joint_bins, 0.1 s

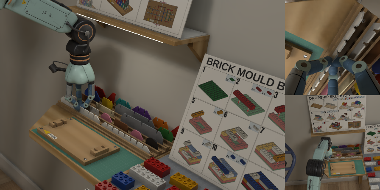R joints -17 17 86 -4 60 -10, 525 155 796, 5 3 -100, 88 47 6, 0, tips 0 -8 145, 5 4 145, -4 4 146. Torso joints 23. Base. Camera 338 -958 1322, 31 87 -39, 95 -29 10

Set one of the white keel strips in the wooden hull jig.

131 125 131 129 126 125 79 128 128 128 128 128 128 128 128 128 128 128 128 128
